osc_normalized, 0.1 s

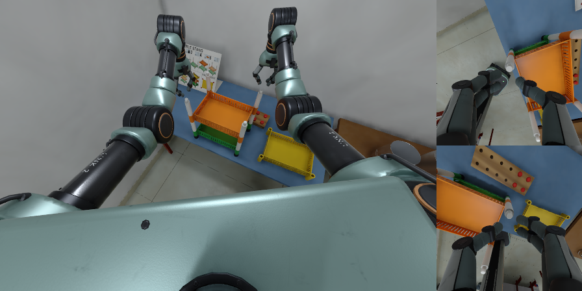R 668 -284 422, 1 -4 -100, -11 -99 3, 22, tips 0 -19 144, 12 20 146, -12 20 146. L 651 87 421, -3 3 -100, 55 -83 -4, 23, tips 0 19 144, 12 -20 146, -12 -21 146. Base. Camera 118 -8 899, 45 -5 -89, -11 -99 0

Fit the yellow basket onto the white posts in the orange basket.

[0.000, 0.000, 0.000, 0.000, 0.000, 0.000, 0.55, 0.000, 0.000, 0.000, 0.000, 0.000, 0.000, 0.000, 0.000, 0.000, 0.000, 0.000, 0.000, 0.000, 0.000, 0.000, 0.54, 0.000, -0.002, 0.006, 0.000, 0.000, 0.000, 0.000, 0.000, 0.000, 0.000, 0.000, 0.000]
